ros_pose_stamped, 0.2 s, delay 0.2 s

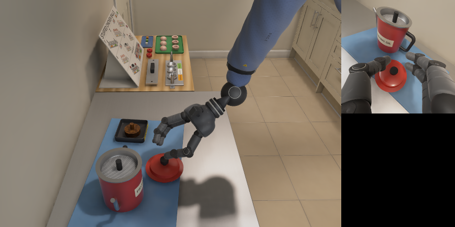R 715 -493 121, 84 4 -55, 20 -95 25, 36, tips 0 -30 177, 15 28 178, -15 29 179. Camera 891 100 730, -25 -75 -61, -95 31 0
pose: {position: {x: 0.7147, y: -0.4931, z: 0.1205}, orientation: {x: 0.867, y: 0.150, z: 0.471, w: 0.061}}
gripper: {position: 0.0362}
thumb: {thumb_x: 0.0000, thumb_y: -0.0300, thumb_z: 0.1766}
index: {index_x: 0.0152, index_y: 0.0285, index_z: 0.1781}
middle: {middle_x: -0.0152, middle_y: 0.0289, middle_z: 0.1786}

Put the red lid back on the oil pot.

pose: {position: {x: 0.7142, y: -0.4931, z: 0.1166}, orientation: {x: 0.868, y: 0.149, z: 0.470, w: 0.061}}
gripper: {position: 0.0363}
thumb: {thumb_x: 0.0000, thumb_y: -0.0301, thumb_z: 0.1765}
index: {index_x: 0.0152, index_y: 0.0280, index_z: 0.1780}
middle: {middle_x: -0.0152, middle_y: 0.0290, middle_z: 0.1785}
